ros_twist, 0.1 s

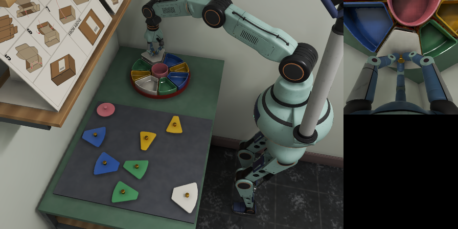R 637 -247 85, 1 0 -100, 98 18 1, 9, tips 0 -12 146, 11 6 146, -12 7 146. Base. Camera 266 1047 1177, 14 -63 -77, -98 -21 0

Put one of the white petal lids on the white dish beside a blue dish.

twist: {linear: {x: -0.001, y: 0.004, z: -0.064}, angular: {x: -0.16, y: -0.03, z: -0.01}}
gripper: {position: 0.000}
thumb: {thumb_x: 0.000, thumb_y: 0.000, thumb_z: 0.000}
index: {index_x: 0.000, index_y: 0.000, index_z: 0.000}
middle: {middle_x: 0.000, middle_y: 0.000, middle_z: 0.000}
cmd_vel: {linear: {x: 0.000, y: 0.000}, angular: {z: 0.00}}
